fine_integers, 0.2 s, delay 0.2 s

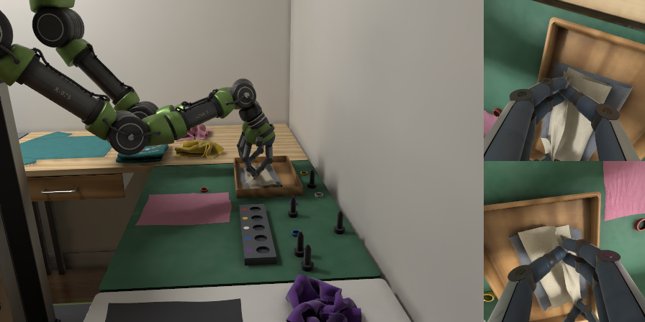R 679 38 63, -13 0 -99, -99 3 13, 0, tips 0 -6 146, 12 6 147, -12 4 148. L 664 187 50, -25 0 -97, 95 20 -24, 0, tips 0 5 147, 12 -5 147, -12 -5 148. Base. Camera 589 -1149 509, 4 94 -33, 100 -5 -2
67869,3795,6250,21234,-21808,-1369,0,0,-628,14635,1152,588,14669,-1151,419,14755,66373,18728,4972,-18610,-22748,2337,0,0,529,14656,1151,-526,14707,-1152,-521,14804,0,0,0

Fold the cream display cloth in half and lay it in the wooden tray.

69404,3708,5091,21454,-22202,-838,0,0,1011,13812,1152,-500,14150,-1151,-890,14097,67472,18769,4207,-19164,-23433,1279,0,0,-1117,13856,1151,558,14198,-1151,958,14125,-1,12,2
